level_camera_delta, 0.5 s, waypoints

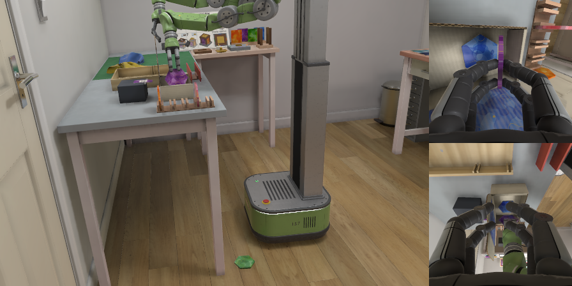R -283 216 2019, 6 91 -40, 99 0 15, 18, tips 18 -17 147, 18 17 147, -18 17 147, -18 -17 147. L -210 338 1792, 8 88 -47, 13 -47 -87, 2, tips 18 8 146, 18 -9 146, -18 -10 146, -18 8 146. Base. Camera 1357, -2 38 93, 100 6 0

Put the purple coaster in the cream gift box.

R500500500500500500499t500500500i500500500m500499499r500500500 L500532500497500500498t500483491i500527484m500527484r500472483 B500500500
